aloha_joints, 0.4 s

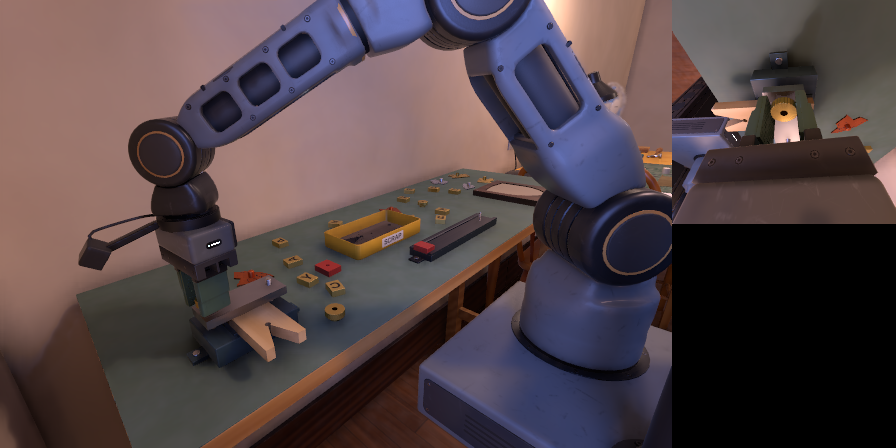R joints -49 30 90 0 61 133, 381 376 78, -1 -1 -100, 99 11 -1, 28. Torso joints 435. Base. Camera -29 500 316, 71 -61 -35, -66 -75 -5
[-0.864, 0.521, 1.573, 0.003, 1.057, 2.321, 0.30, 0.435, 0.000, 0.000, 0.000]

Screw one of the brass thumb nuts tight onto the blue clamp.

[-0.863, 0.522, 1.575, 0.004, 1.055, 2.825, 0.46, 0.435, 0.000, 0.000, 0.000]
